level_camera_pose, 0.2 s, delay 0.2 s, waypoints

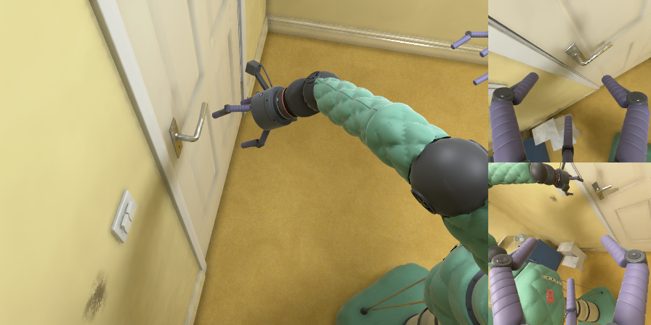R 504 884 701, -87 19 -46, -43 15 89, 102. L -41 904 558, -73 67 15, 33 16 93, 102. Camera 2089, -2 89 45, 100 2 0
R626721425413519454457515589102 L490726390427567515533516593102

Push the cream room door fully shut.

done
